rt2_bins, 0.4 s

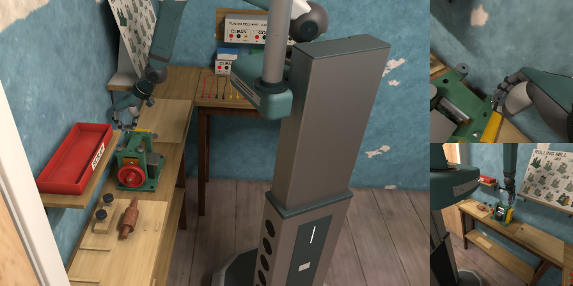R 323 490 180, 4 -2 -100, 43 90 0, 17, tips 14 30 124, 24 61 125, 6 62 125. Base. Camera -790 652 890, 74 -33 -58, -39 -92 2

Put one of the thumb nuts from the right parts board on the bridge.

0 128 128 131 128 128 128 251 128 128 128 128 128 128 128 128 128 128 128 128
